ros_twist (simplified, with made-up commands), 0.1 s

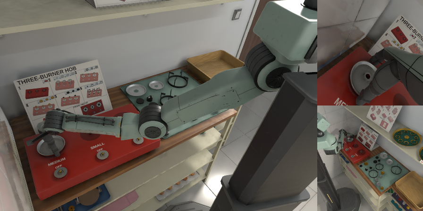R 327 722 97, 1 1 -100, 89 46 1, 114, tips 20 -10 149, 31 124 150, 8 124 150, -13 52 67. Base. Camera -385 467 909, 72 -23 -65, -22 -97 9

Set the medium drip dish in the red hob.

twist: {linear: {x: 0.060, y: -0.121, z: 0.027}, angular: {x: 0.00, y: -0.01, z: -0.08}}
gripper: {position: 0.115}
thumb: {thumb_x: 0.000, thumb_y: 0.000, thumb_z: 0.000}
index: {index_x: 0.000, index_y: 0.000, index_z: 0.000}
middle: {middle_x: 0.000, middle_y: 0.000, middle_z: 0.000}
ring: {ring_x: 0.000, ring_y: -0.021, ring_z: 0.030}
cmd_vel: {linear: {x: 0.000, y: 0.000}, angular: {z: 0.00}}
